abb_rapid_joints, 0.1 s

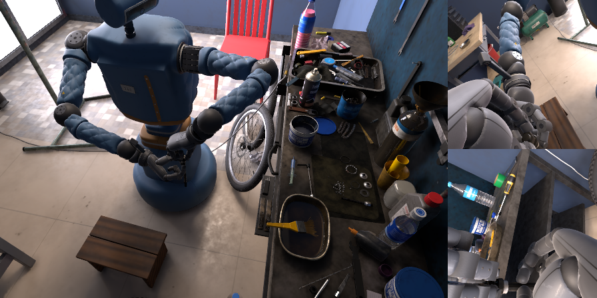R joints 81 -5 -89 71 -87 11 -92, 505 312 87, -42 91 3, 81 39 -44, 0, tips 17 36 108, 24 52 109, 6 45 63, -14 43 56. L joints 134 66 -117 99 134 -71 -62, 506 308 139, 0 1 -100, -6 100 1, 7, tips 16 -34 123, 25 -61 125, 6 -55 123, -13 -41 59. Torso joints 216. Camera 1057 563 876, -63 -13 -76, -20 98 0
T_ROB_R: MoveAbsJ [81.3,-5.5,-88.6,70.8,-87.1,10.9,-92.4], vmax, fine, tool0;
T_ROB_R: g_MoveTo 0.0;
T_ROB_R: Set_thumb [16.6,36.5,107.5];
T_ROB_R: Set_index [24.4,52.3,108.7];
T_ROB_R: Set_middle [5.6,45.0,63.4];
T_ROB_R: Set_ring [-13.6,43.0,56.4];
T_ROB_L: MoveAbsJ [134.2,65.8,-117.1,98.8,134.1,-71.0,-61.8], vmax, fine, tool0;
T_ROB_L: g_MoveTo 7.2;
T_ROB_L: Set_thumb [16.5,-34.2,123.2];
T_ROB_L: Set_index [24.7,-60.5,125.2];
T_ROB_L: Set_middle [5.6,-55.2,122.7];
T_ROB_L: Set_ring [-13.3,-40.6,58.6];
Set_torso [215.9];

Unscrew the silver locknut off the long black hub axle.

T_ROB_R: MoveAbsJ [81.1,-5.5,-88.4,70.6,-86.8,11.1,-92.8], vmax, fine, tool0;
T_ROB_R: Set_thumb [22.8,51.2,102.2];
T_ROB_R: Set_index [23.4,33.4,90.7];
T_ROB_R: Set_ring [-13.5,43.1,56.4];
T_ROB_L: MoveAbsJ [141.6,71.7,-122.6,109.4,122.3,-59.1,-35.3], vmax, fine, tool0;
T_ROB_L: g_MoveTo 0.0;
T_ROB_L: Set_thumb [18.4,-35.2,123.2];
T_ROB_L: Set_index [24.7,-56.6,123.9];
T_ROB_L: Set_middle [5.6,-57.5,123.9];
T_ROB_L: Set_ring [-13.3,-42.6,58.6];
